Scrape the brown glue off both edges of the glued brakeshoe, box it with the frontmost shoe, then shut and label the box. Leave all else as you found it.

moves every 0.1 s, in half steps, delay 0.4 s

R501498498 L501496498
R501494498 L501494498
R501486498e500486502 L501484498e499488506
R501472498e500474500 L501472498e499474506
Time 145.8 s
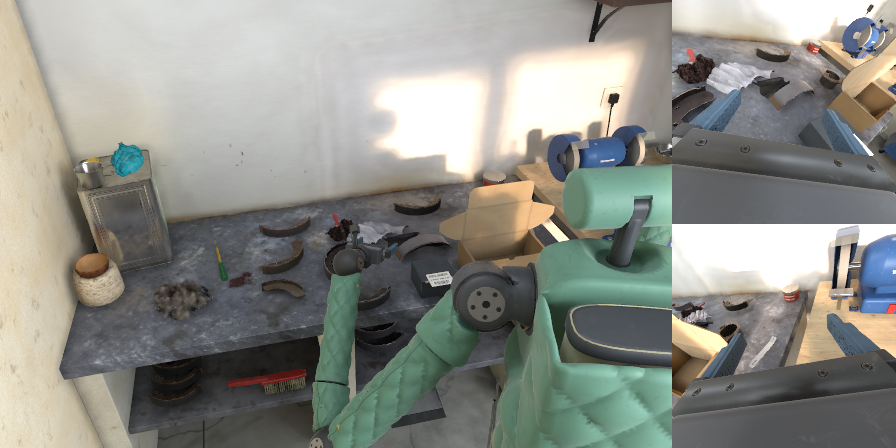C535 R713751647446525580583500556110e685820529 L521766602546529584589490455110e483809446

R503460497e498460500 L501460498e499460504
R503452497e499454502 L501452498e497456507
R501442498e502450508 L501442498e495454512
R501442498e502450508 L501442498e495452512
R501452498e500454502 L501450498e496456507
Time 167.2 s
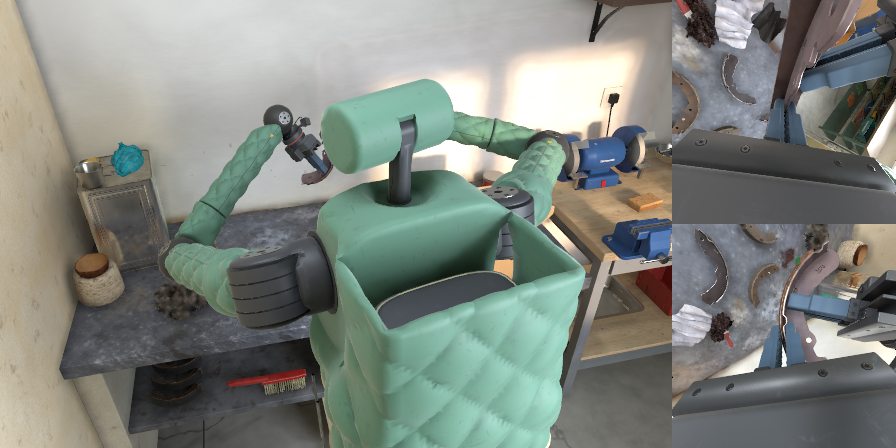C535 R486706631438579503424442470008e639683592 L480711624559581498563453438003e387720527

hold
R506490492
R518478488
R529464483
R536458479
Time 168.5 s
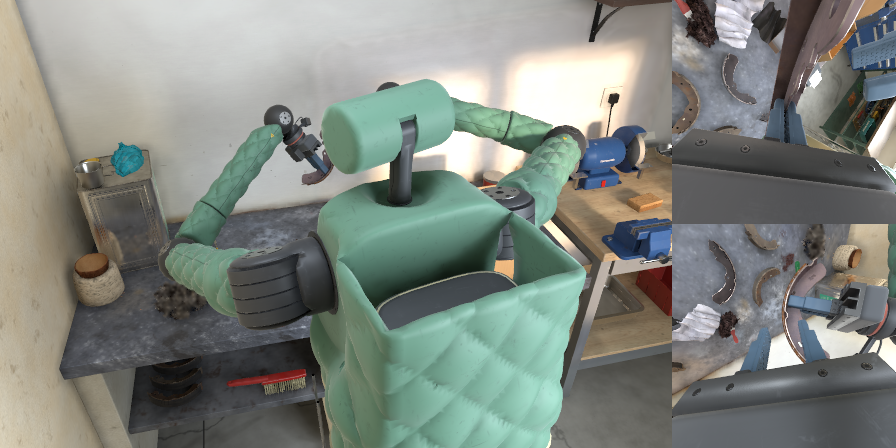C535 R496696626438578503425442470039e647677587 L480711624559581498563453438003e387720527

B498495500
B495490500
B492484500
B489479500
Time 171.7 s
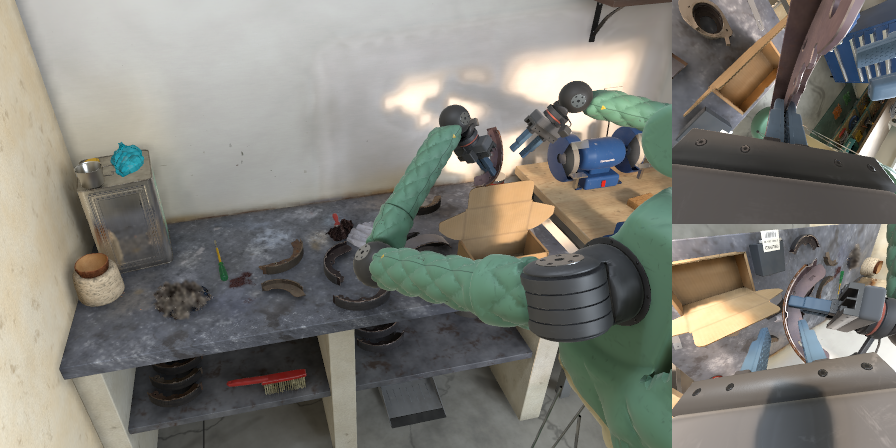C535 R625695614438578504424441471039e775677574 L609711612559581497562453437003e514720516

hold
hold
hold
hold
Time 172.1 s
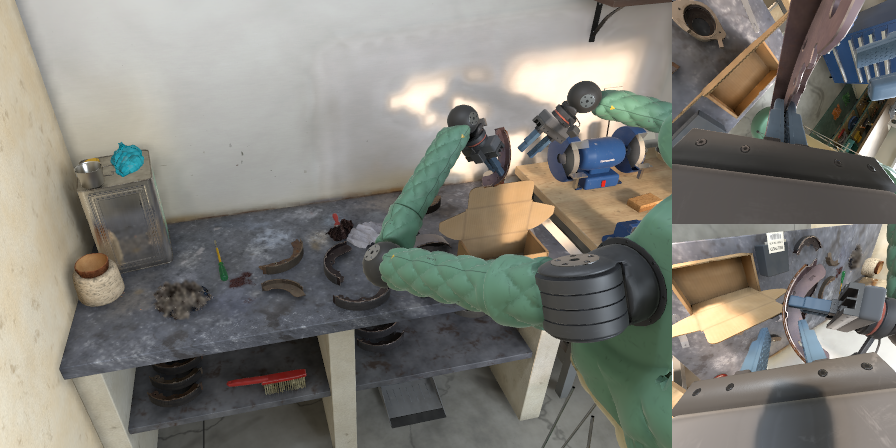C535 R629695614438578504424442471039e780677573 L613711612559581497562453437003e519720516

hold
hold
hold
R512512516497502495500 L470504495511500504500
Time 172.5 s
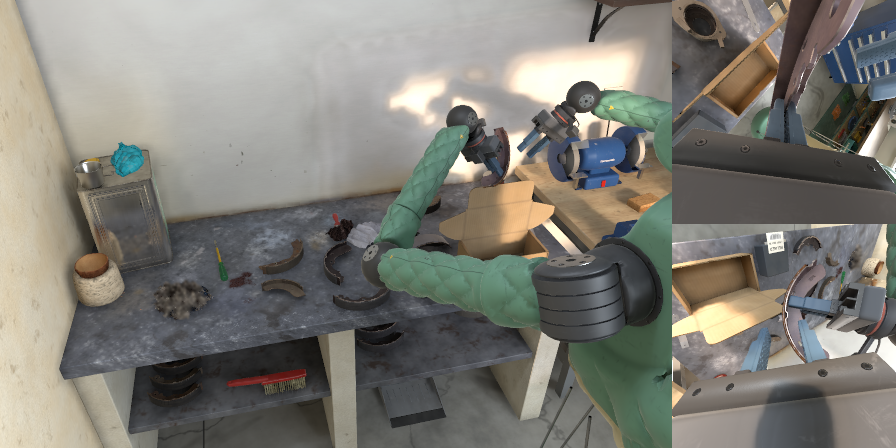C535 R629695614438579504424442471039e780677573 L613711612559581497562453437003e519720516

R529530536491504490503 L441510494520500508500
R544546555488506484500 L412514494531500509500
R550554564485506481500 L402514493535500510500
R554562569485508479500 L393514491539502509500
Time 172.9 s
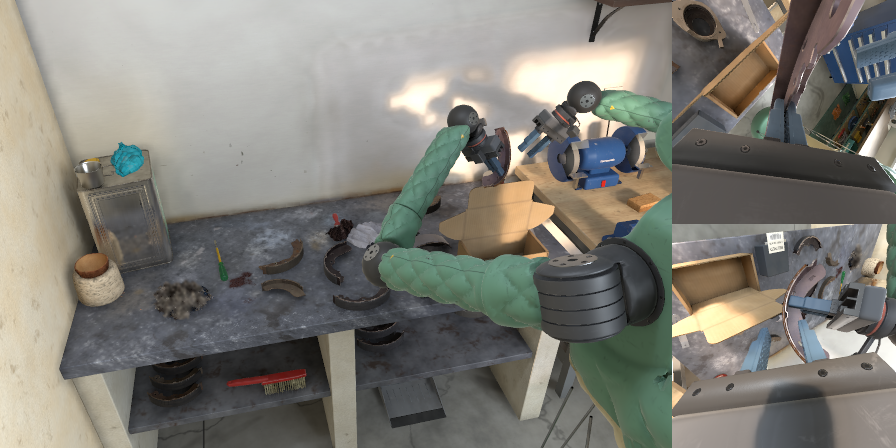C535 R629695614438578504424442471039e780677573 L613711612559581497562453437003e519720516

R554566571485508479500 L389516490539504507500
R552568570485506479500 L388514488539506501500e447530414
R549570568483506479500 L387514484539508499500e451536407
R546574565485508479500 L390512479537510493500
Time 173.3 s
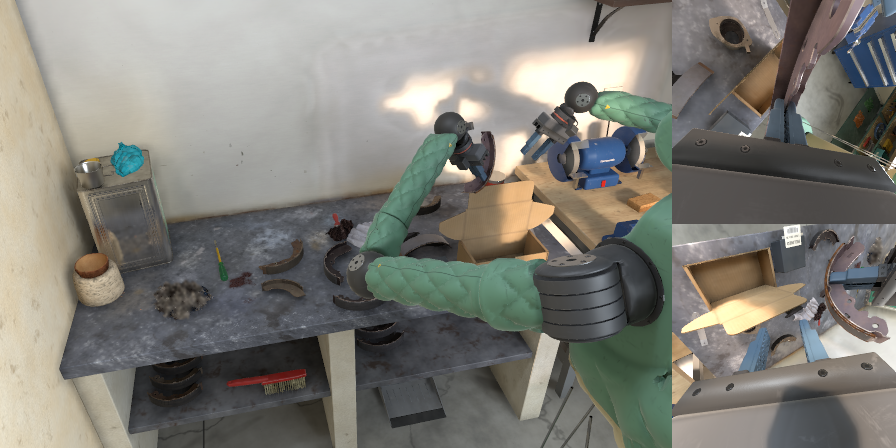C535 R635703623445583500419446477042e780678573 L600714611554583510564467431003e507721506

R544574566485508481500e449514529 L392510476537514491500
R540574563485506481500 L395510474534516486500
R539574561485506481500 L398508471531518482500
R537580559485506481500 L404508469526520481500
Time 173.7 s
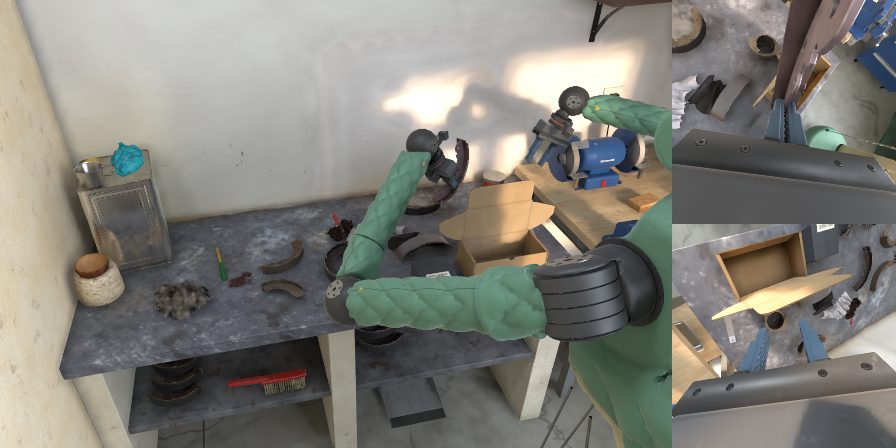C535 R648719640459591491410458488042e776681575 L575719609552578534562492422003e494726486

R535582560485506481500 L410506466524522480500
R532584558485506481500 L414504465521524476500
R529582555488506482500 L417504464519524475500e516532480
R529588555488506482500 L421502461514526474500e519530495
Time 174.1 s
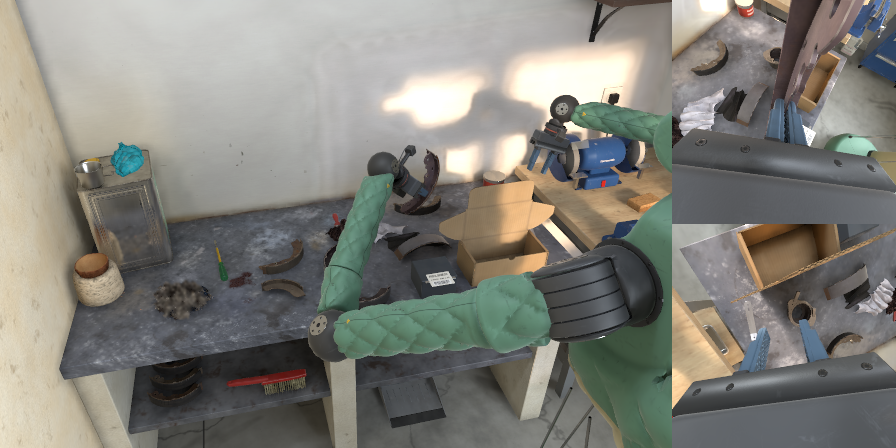C535 R656733652469593483405468496042e769683579 L555721605561566544554506416003e486733465

R527586551488504482500 L430502463510528475500
R524588550486504483500 L441500469509524479500
R522584548488504482500 L457498475506518484500
R519568539490504486500 L478496485504510491500
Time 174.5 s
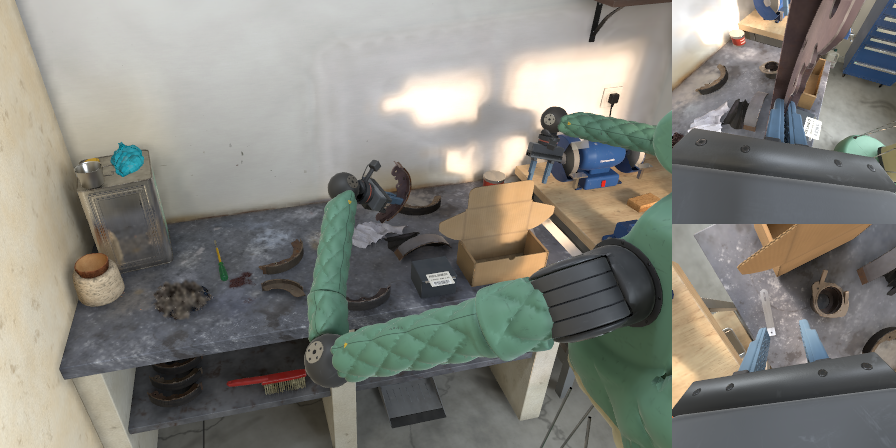C535 R664753666482594472402482504042e756688584 L534723597579545542540514409003e485738453

R515550527493502489500
R509524512
R504506499499500496500
hold
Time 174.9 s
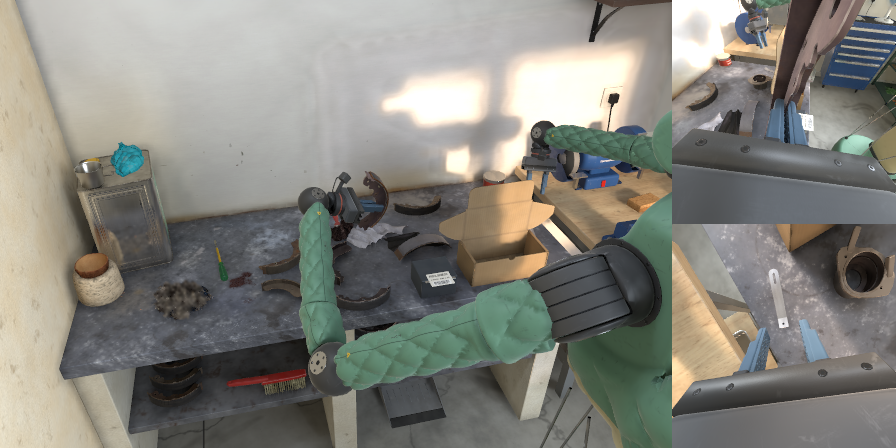C535 R669772678492592462401495508042e736695589 L521725591591529531527516405003e487742452

R499498496502500500500
R500498498
hold
hold
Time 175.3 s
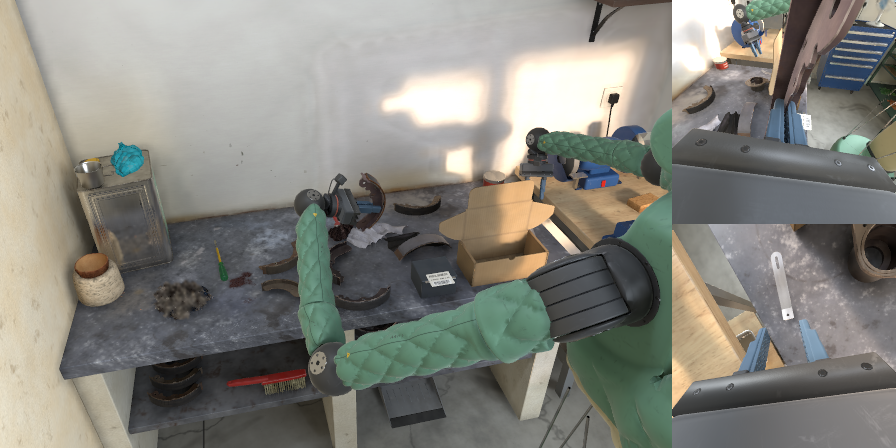C535 R671779682496591458400500510042e725697591 L520725591592527529526516405003e488742452

hold
L503494497
L504494499
L504494499
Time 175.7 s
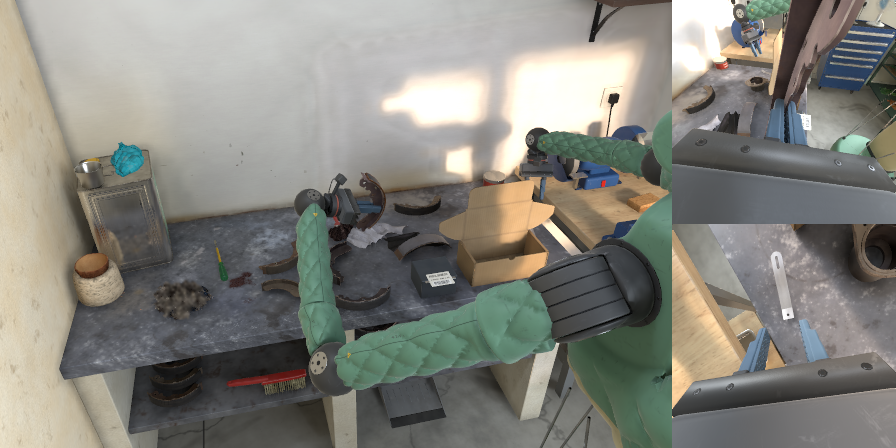C535 R671779682496591459400500510042e724697591 L520725591592528529526516405003e488742452

hold
hold
hold
R501524487
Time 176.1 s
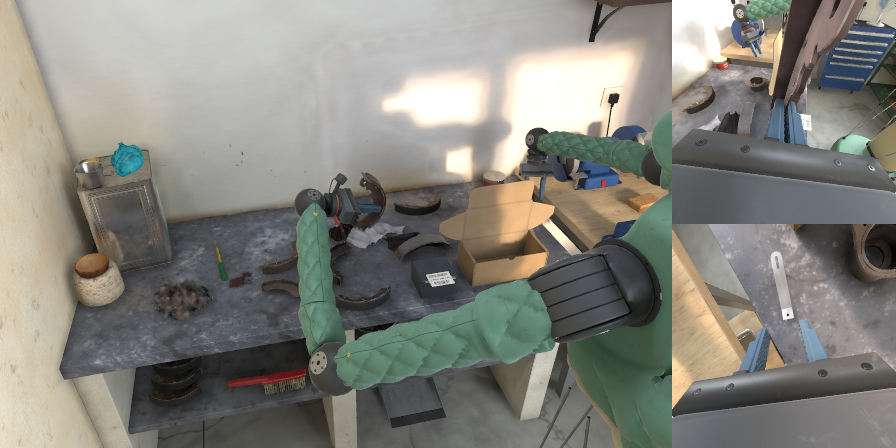C535 R671779682496591459400500510042e725697591 L520724591592528529526516405003e488742452

R499552480
R497580472
R497588470
R497584470500498500500
R498564476
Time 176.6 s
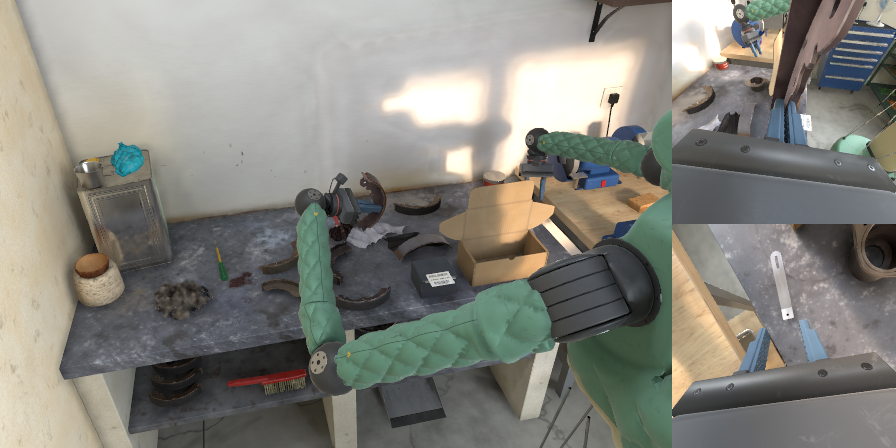C535 R671780682496591459400500510042e725698591 L521724591592528529526516405003e488742453

R500544482
R503530485
R502514489
hold
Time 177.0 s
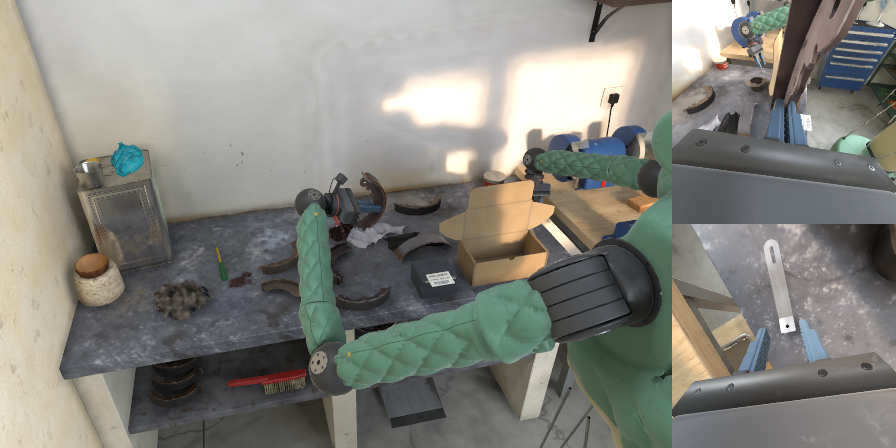C535 R670799676497591459400500509042e723707588 L521724591592528529526516405003e488742453

R501500496
R501500496500500500460 L502496500
hold
hold
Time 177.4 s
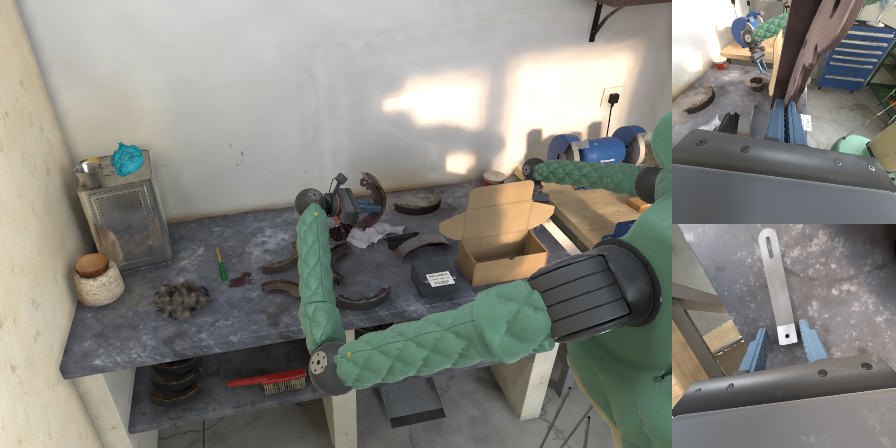C535 R670806674497591459400500509042e722710587 L521724591592528529526516405003e488742453

hold
hold
hold
R516476490
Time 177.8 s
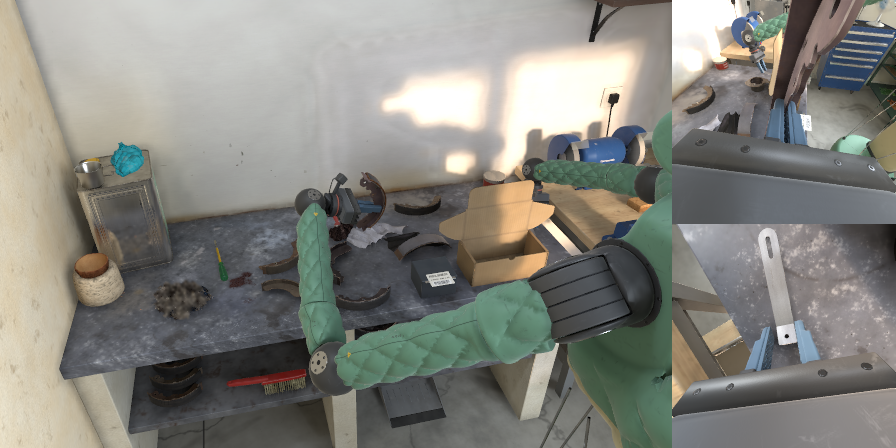C535 R670806674496591459400500509024e721710587 L520724591592528529526516405003e488742453

R533452484
R553424479
R559410470499502502500
R560404459499508502500
R553412446498514500500e588464481
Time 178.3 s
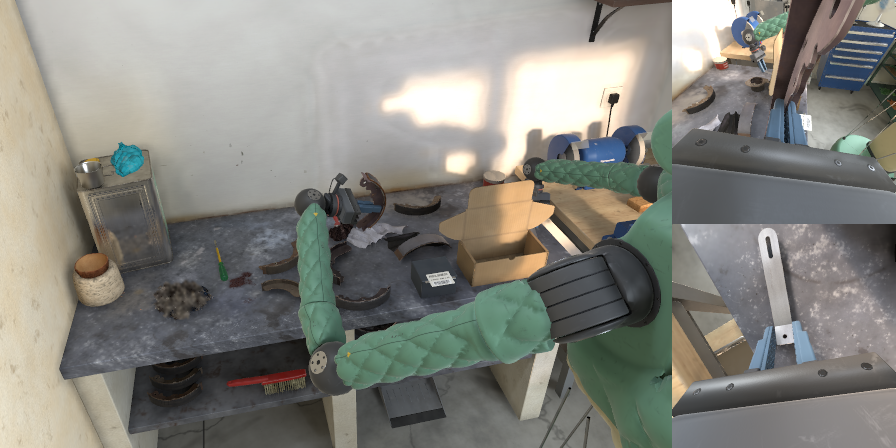C535 R671804673497591459400501509024e724710587 L520725591592527529526516405003e488742453

R541428431500524500500e592470474
R528442419498532500500
R518456411498538500500
R510464413498540500500
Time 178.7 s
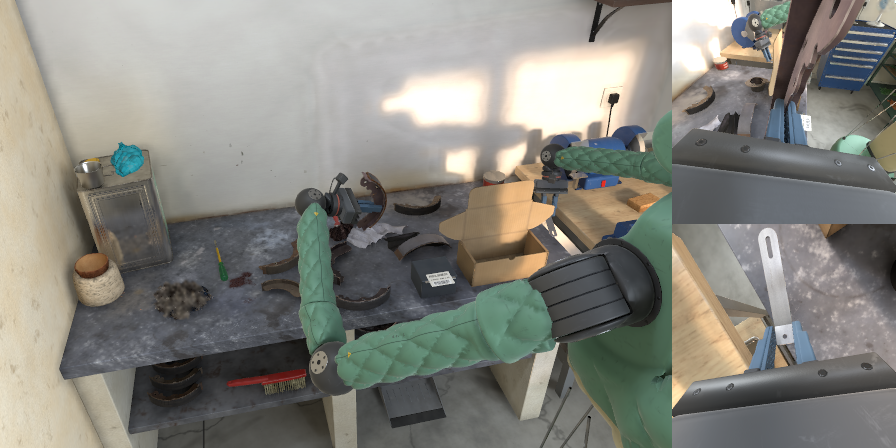C535 R682787666495591459401500512024e747701584 L521724591592528529526516405003e488742453

R505470417498540500500
R497474420498538500500
R492476424498538500500
R489474427498538500500
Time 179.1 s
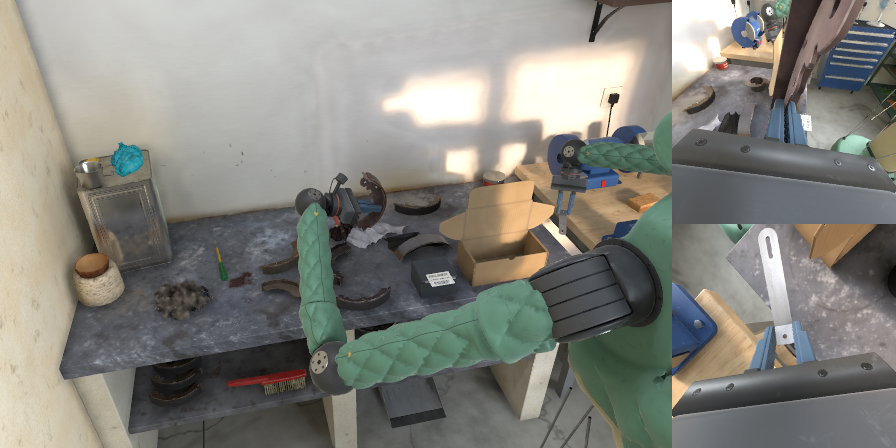C535 R688776650486591462406500534024e770695575 L521724591592528529526516405003e488742453

R485476429500540502500
R480478433500540502500
R477480438498538500500
R474484441498538500500e519490485
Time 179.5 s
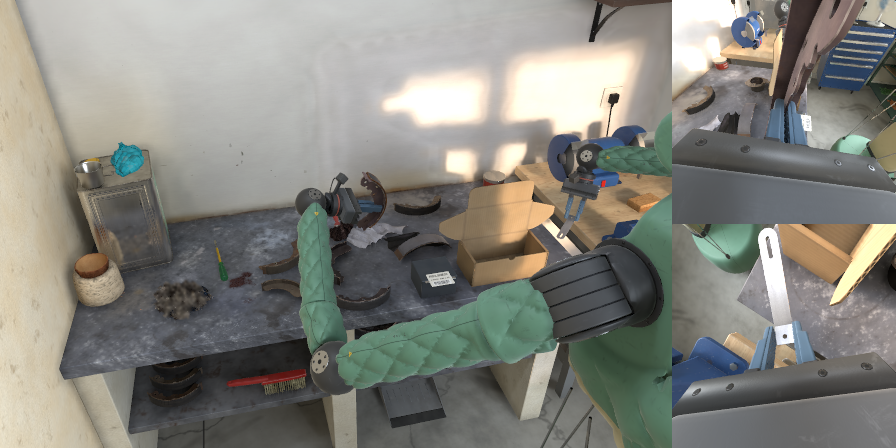C535 R687772636477591466417500556024e786692565 L521724591592528529526516405003e488742453

R468484442500538500500
R463484447500538500500
R459486450500538500500 L499496496500500500500
R455488451500538502500
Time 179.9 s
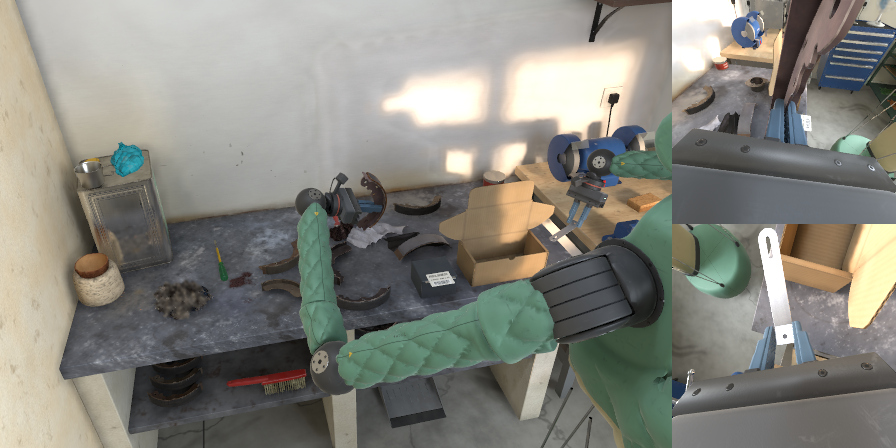C535 R683768621468591474439500579024e796689557 L521724591592528529526516405003e488742453

R450490454500538502500
R447490459500538500500
R444492462500538500500
R440494465500538500500
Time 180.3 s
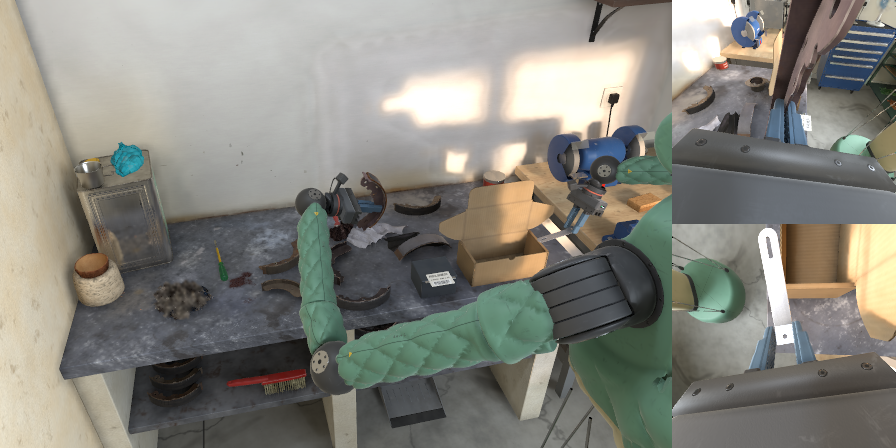C535 R675766611462591485463500593024e801687554 L521724591592528529526516405003e488742453

R434496466500538502500
R429496470500538502500e455524535
R426498474500540500500e446526542
R425498477500538500500
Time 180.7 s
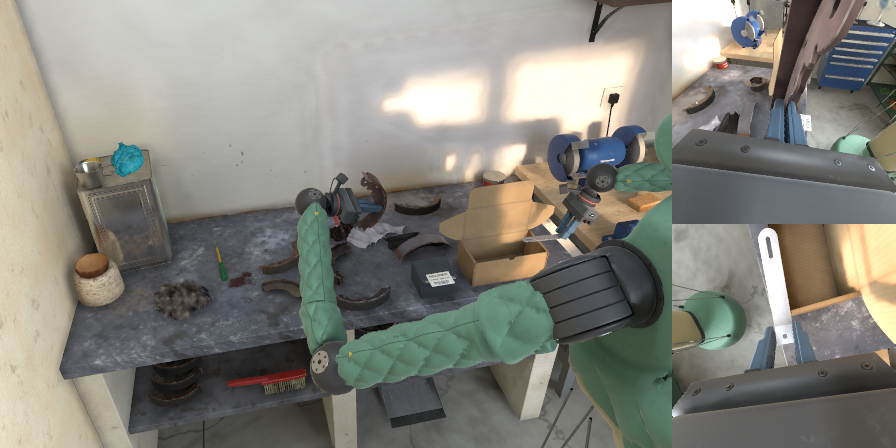C535 R665765603459591496489500599024e801688554 L521724591592528529526516405003e488742453

R419502478500538500500
R416502483500538500500
R414504484500538500500
R416504485500538502500
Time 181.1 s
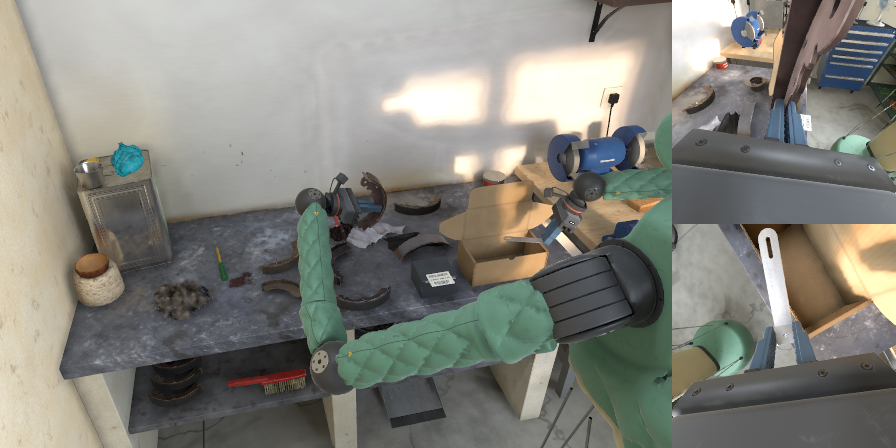C535 R650765597459591507517500599024e794692559 L521724591592528529526516405003e488742453

R429502488500532502500e418542536
R446500490500524500500e433528530
R472498494500512500500 L501494498
hold
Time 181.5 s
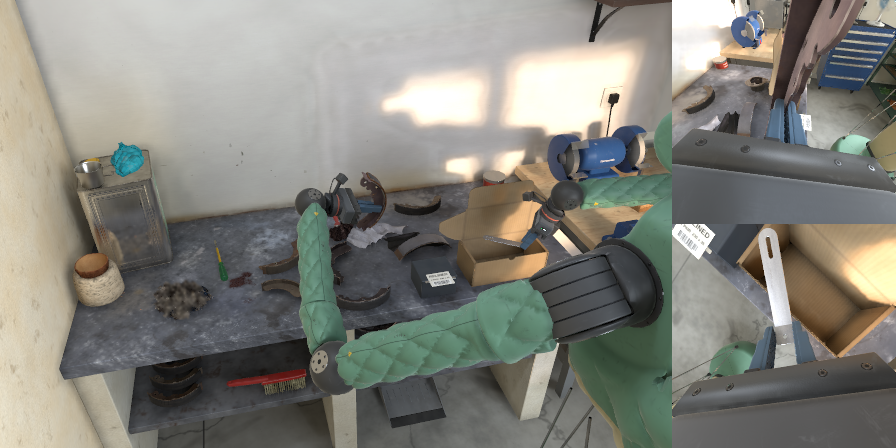C535 R632766594463591518543500590024e779701568 L521724591592528529525516405003e488742453

hold
R503498497
hold
hold
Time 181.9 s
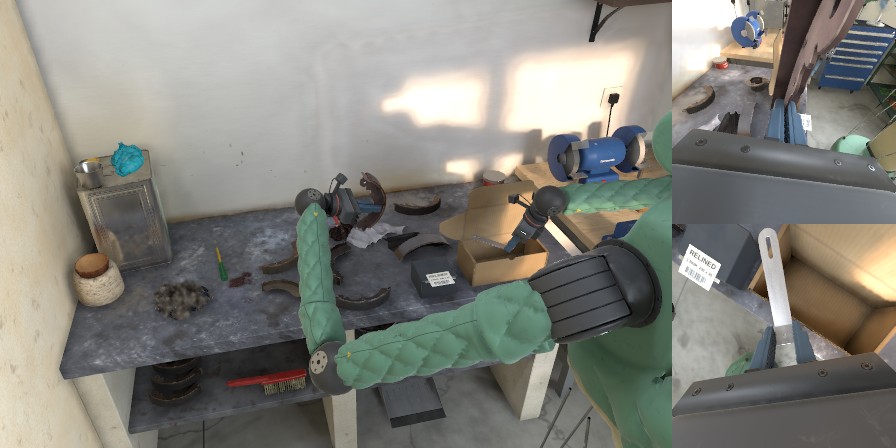C535 R622767593466591523556500583024e767707573 L520724591592528529525516405003e488742453

R502498500
R504498501
hold
hold
hold
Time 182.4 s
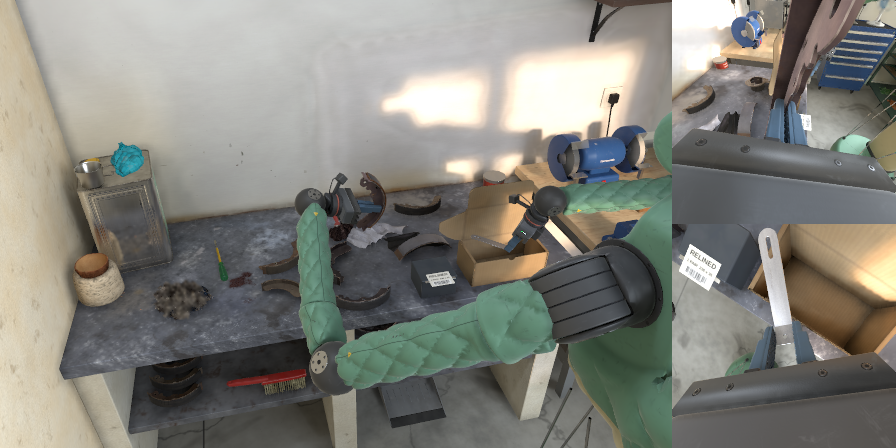C535 R622767593465591523555500583024e767707573 L520724591592528529526516405003e488742453

R500518498
R498540500502502500500
R496554501
R498550500
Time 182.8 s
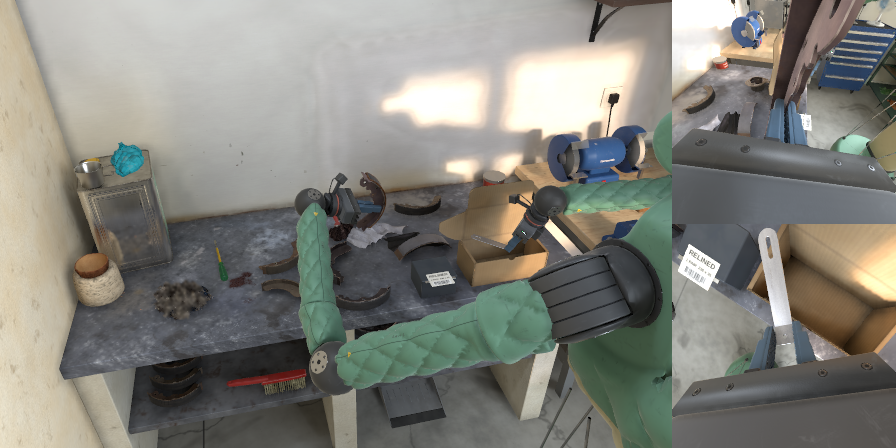C535 R622767593465591523555500583024e767707573 L520724591592528529526516405003e488742453

R500540500
R502528500
R501512498
R501502498500500500510
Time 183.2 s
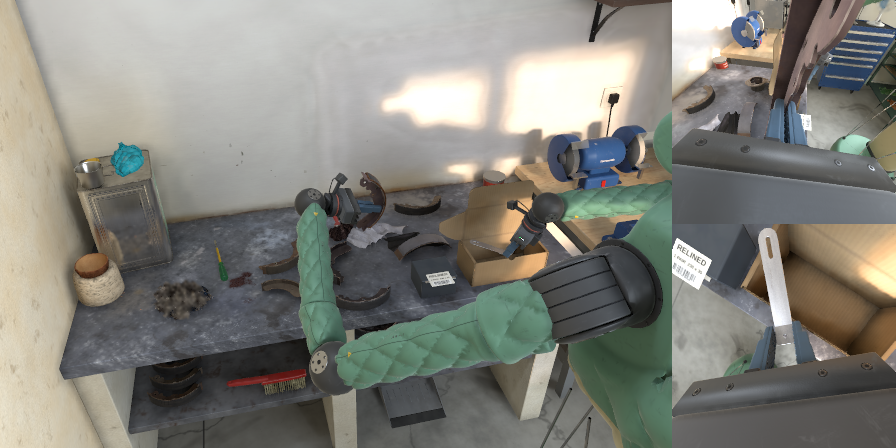C535 R622774593466591523556500583024e766711572 L520724591592528529526516405003e488742453

hold
hold
hold
hold
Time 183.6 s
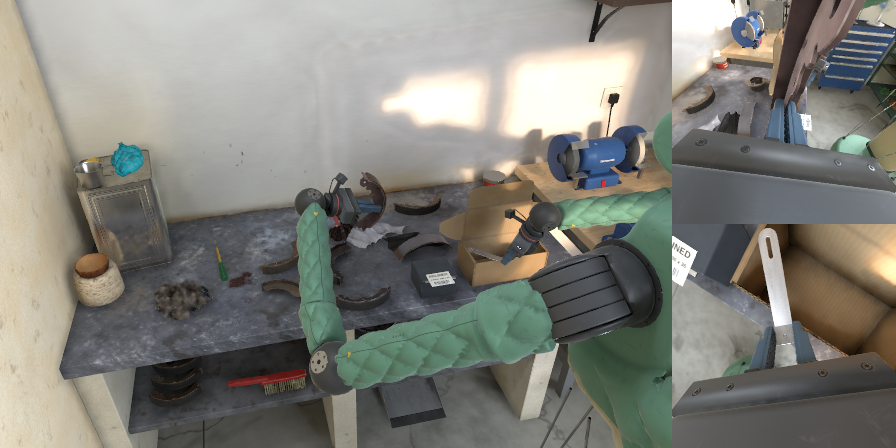C535 R621781594466591524556500583024e765714571 L520724591592528529526516405003e488742453

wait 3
R503496497
Re493496506
hold
hold
R484490510504500507500
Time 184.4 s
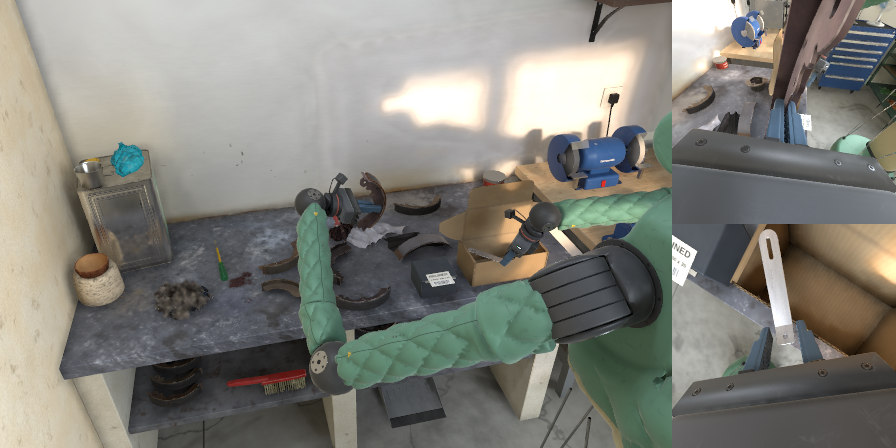C535 R621781594466591523556500583034e765714571 L520724591592528529526516405003e488742453

R466484522507500513500
R456486531510500516500
R452492532512500518500
R452496532512500518500
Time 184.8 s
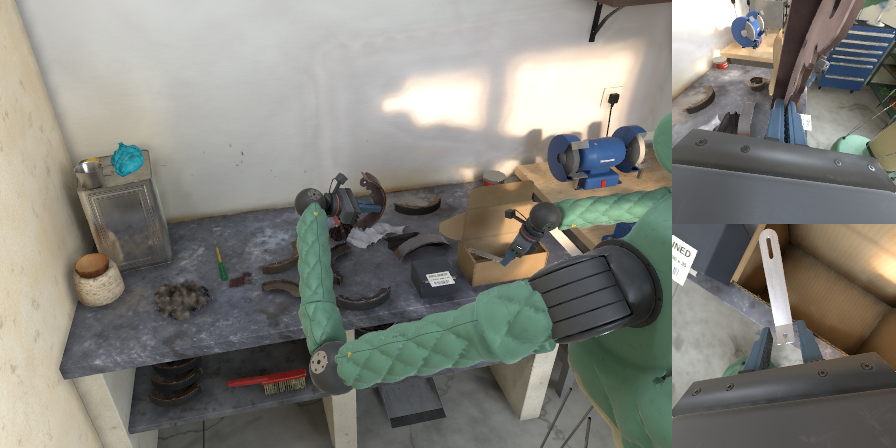C535 R621780594466591524556500583034e765713571 L520724591592528529526516405003e488742453

R456502529512500518500e470524503
R466510522510500514500
R480520513506500509500
R490526509503500505500
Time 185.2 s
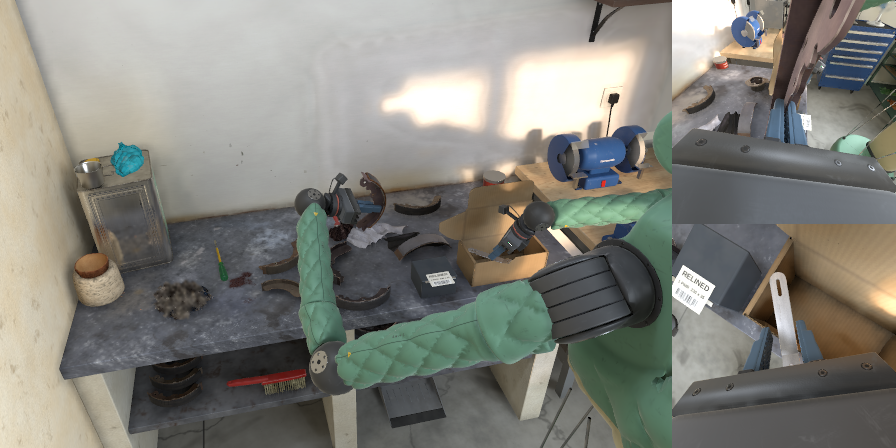C535 R612779600456584530556500583034e762716572 L520724591592528529526516405003e488742453

R493526504503500503500
R498516500
hold
hold
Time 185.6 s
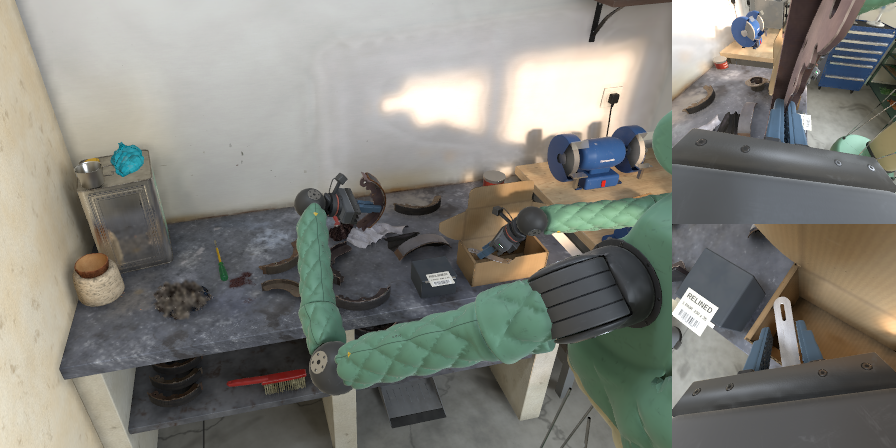C535 R605781605449579534556500583034e758721571 L520724591592528529526516405003e488742453

R503496497500500500467
hold
R502498500
hold
hold
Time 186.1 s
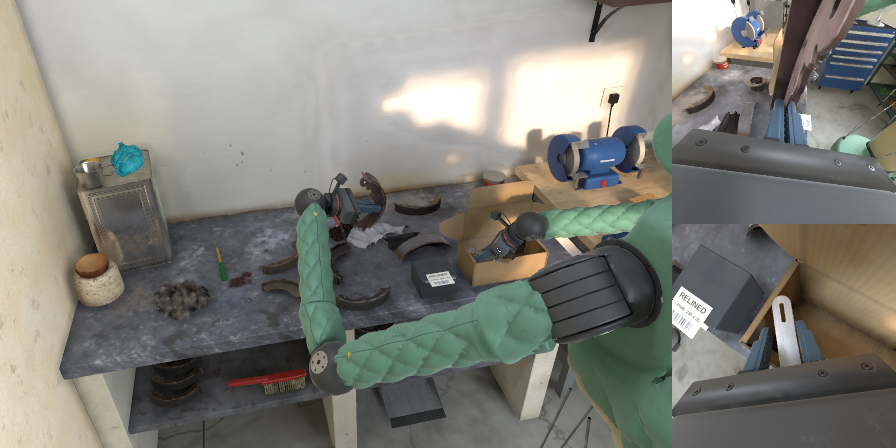C535 R604785605448578535556500583034e757724570 L520724591592528529526516405003e488742453

hold
R502468500 L521500503
R500436498e496472517 L539504509
R489408496500494500500e486456528 L546506512
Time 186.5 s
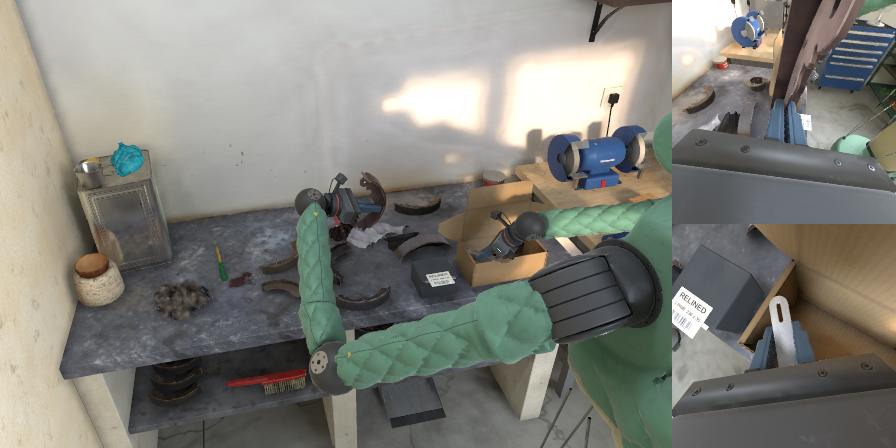C535 R604785605448578535556500583023e757723570 L520724591592528529526516405003e488742453

R474398496499490496500e472450538 L537504510
R453394493500484492500 L524502505
R436404491502478489500 L508498500500500500500
R428408490502476489500
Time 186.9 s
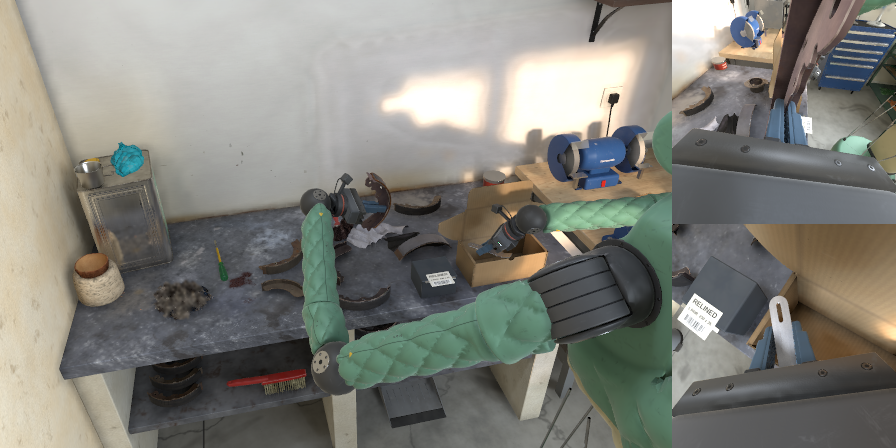C535 R604777605448578535556500583023e758721572 L525726592592528529525516405003e489743454

R426408491502474489500
R430406490502474489500e414446543
R432408490502474489500e413444539
R434408491502476491500e414442535
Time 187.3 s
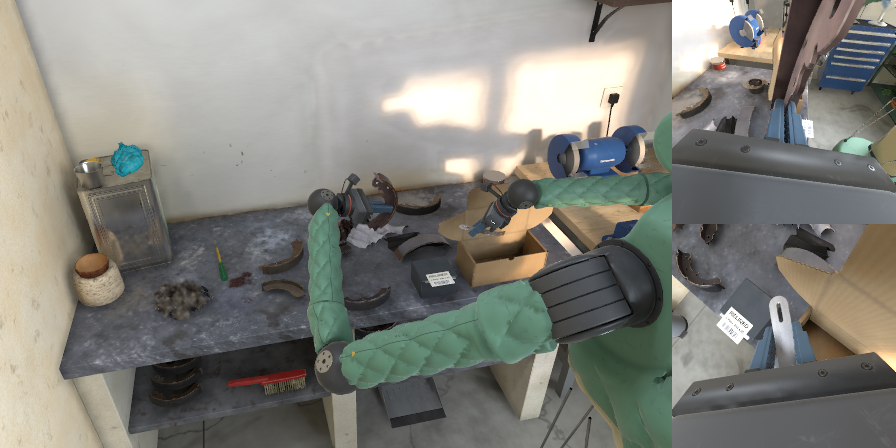C535 R595759604448580530547497588023e750711580 L529727594591528529526516405003e491744455

R434408491504476491500
R433406493504476491500
R431408494504474491500
R433408493506474490500
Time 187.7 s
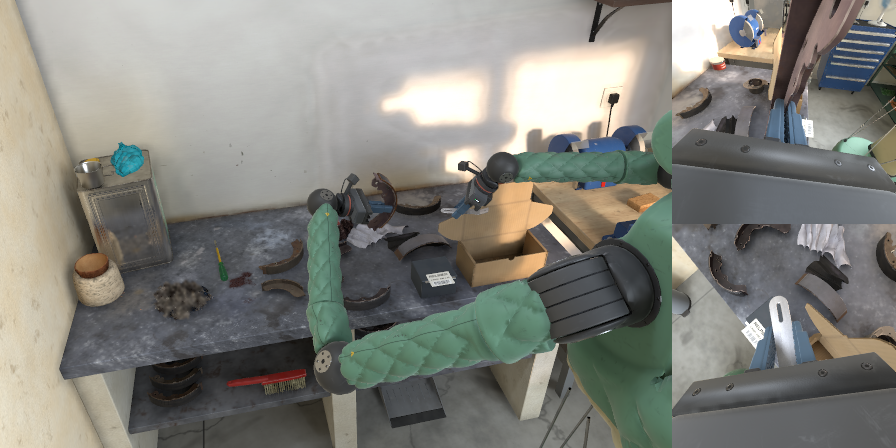C535 R578738602450584520527493596023e733699589 L529727594592528529525516405003e491744455

R433404493506474490500
R433404493506476490500
R433408493506476492500
R430414492506476492500
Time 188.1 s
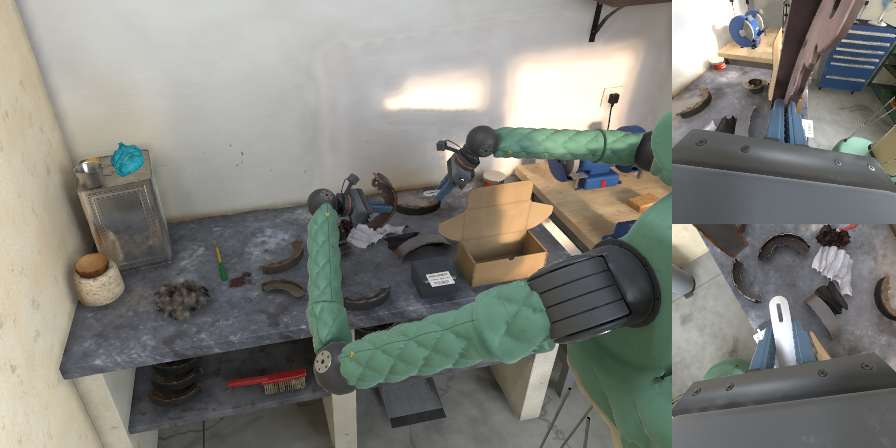C535 R563720601453587514508489599023e717687594 L529727594592528529525516405003e490744455

R432430491507480494500
R432458491505488497500
R436490491504494499500
R443508487
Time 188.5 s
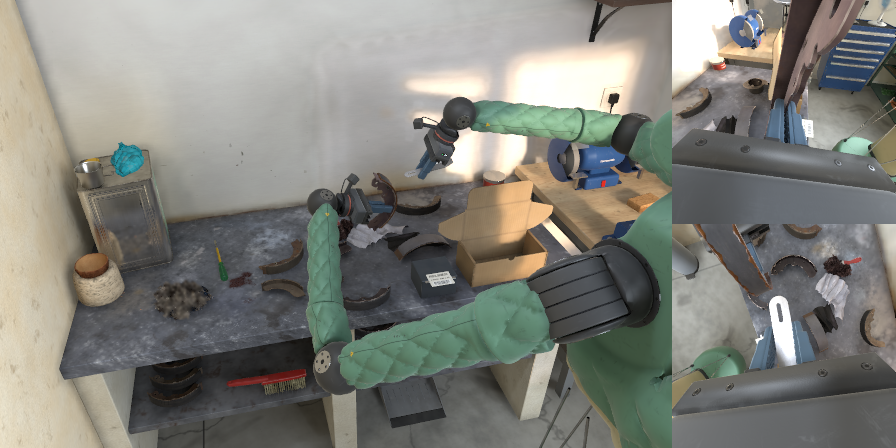C535 R550703601457590510492485599023e699674596 L529727594592528529525516405003e490744455

R453510484
R472510478
R492506475
R502500481
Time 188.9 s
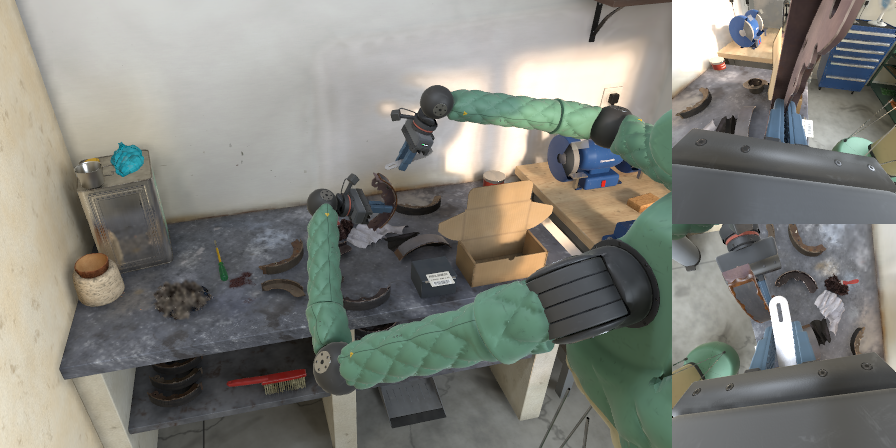C535 R534695599459591509481482597023e683667595 L529727594592528529525516405003e490744455

hold
hold
L502496500
hold
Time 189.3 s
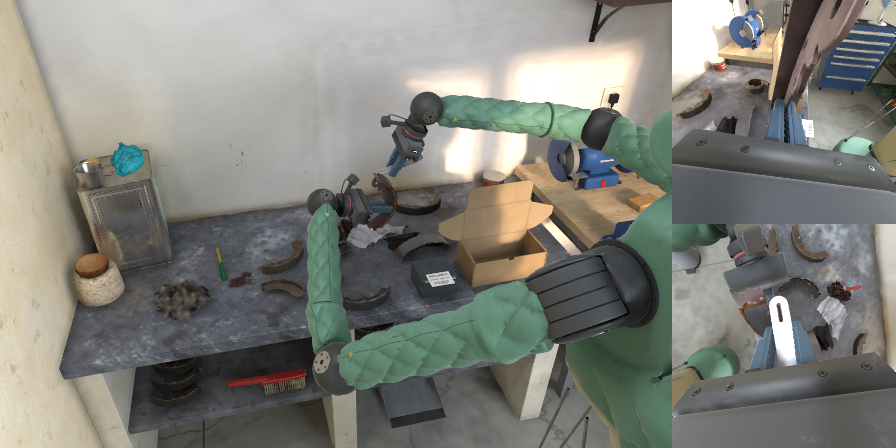C535 R528697595459591510482481597023e676668594 L529727594592528529525517405003e491744455

R503498495
R507502496499498502500
R521518503496498509500
R537540510494496516500
R545560516493494522500
